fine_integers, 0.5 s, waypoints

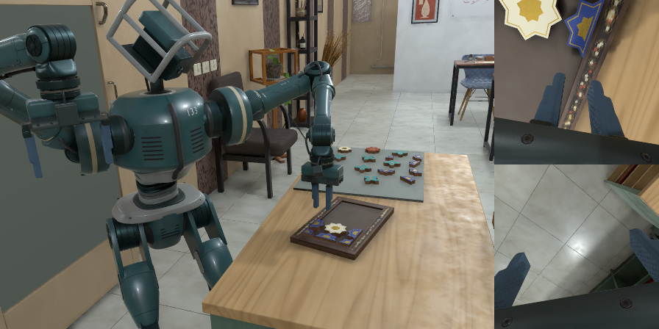R 412 -290 1154, 0 0 -100, 0 100 0, 110. L 315 362 861, 2 0 -100, -86 -50 -2, 27. Base. Camera 1202 -369 1384, -83 46 -32, 50 87 -5
41207,-28988,115401,-7,31411,10,11000,31540,36195,86118,-27139,15625,-202,2652,0,0,0

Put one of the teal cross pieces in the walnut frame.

41259,-29063,115374,-2,31411,6,11000,17282,47421,88112,-30464,7193,-99,7230,-5,-9,-1
